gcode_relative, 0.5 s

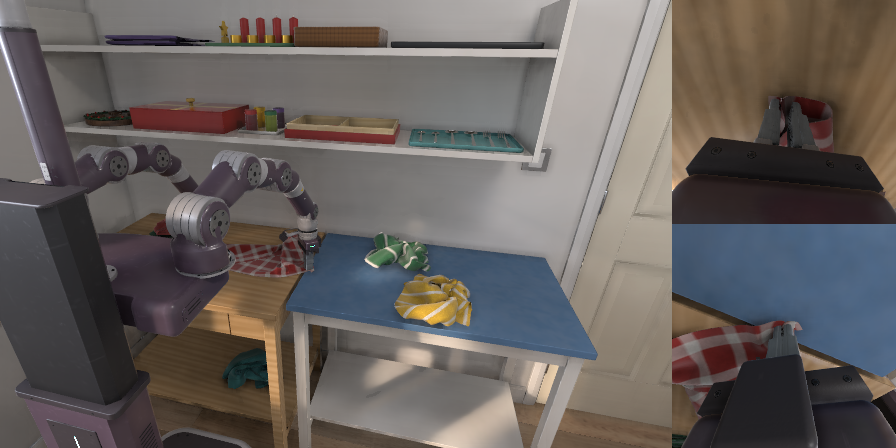R 553 -274 815, 1 0 -100, -80 -60 0, 2. L 551 149 814, 0 1 -100, 98 -20 0, 16. Base. Camera -578 -639 1537, 88 20 -42, 23 -97 1

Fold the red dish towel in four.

T1 G91 G1 X0.0 Y0.0 Z0.0 A0.0 B0.0 C0.0 S0.0
T2 G91 G1 X3.5 Y-0.7 Z0.0 A0.1 B0.1 C0.0 S8.3
